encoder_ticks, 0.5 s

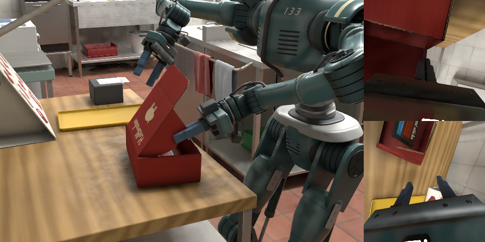R joints 98 62 -94 135 60 -70 143, 445 -175 200, 61 17 -78, 68 39 62, 61. L joints 87 43 -119 131 -6 -72 107, 479 105 122, 90 -22 -38, 24 97 -1, 2. Torso joints 426. Base. Camera 930 996 523, -43 -84 -34, -89 46 0
3162,2750,980,3585,2735,1255,3678,61,3034,2540,694,3537,1983,1227,3263,2,426,0,0,2048

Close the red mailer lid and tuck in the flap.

3187,2700,1067,3472,2970,1350,3692,61,3032,2539,694,3537,1976,1221,3264,0,426,0,0,2048
